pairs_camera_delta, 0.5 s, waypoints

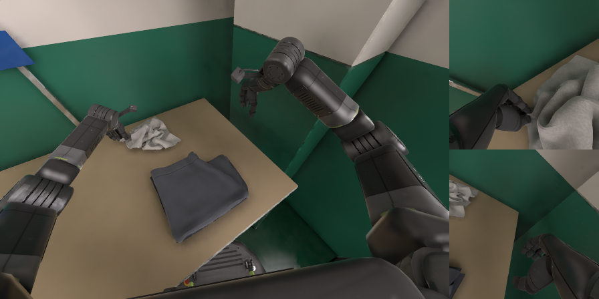R 83 -150 549, -1 63 78, -31 -74 60, 49, tips 15 15 125, 21 79 126, 4 79 126, -13 80 122, -28 82 109. L -491 -64 736, -1 62 78, 68 57 -45, 0, tips 14 -38 125, 22 -53 126, 4 -52 126, -12 -47 122, -28 -49 109. Base. Head -8 48. Camera 556, 1 -63 -78

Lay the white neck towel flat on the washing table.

R: position x=-1 y=+0 z=+0 rotation rx=+0.6 ry=-0.4 rz=-0.6 thumb thumb_x=+0 thumb_y=+0 thumb_z=+0 index index_x=+0 index_y=+0 index_z=+0 middle middle_x=+0 middle_y=+0 middle_z=+0 ring ring_x=+0 ring_y=+0 ring_z=+0 little little_x=+0 little_y=+0 little_z=+0 | L: position x=-10 y=+1 z=-14 rotation rx=-0.3 ry=+0.4 rz=+0.4 thumb thumb_x=+5 thumb_y=-37 thumb_z=-18 index index_x=-3 index_y=+22 index_z=-10 middle middle_x=+1 middle_y=+11 middle_z=-6 ring ring_x=+0 ring_y=-1 ring_z=+0 little little_x=+0 little_y=+0 little_z=+0 | base forward=+0 left=+0 turn_left=+0.0
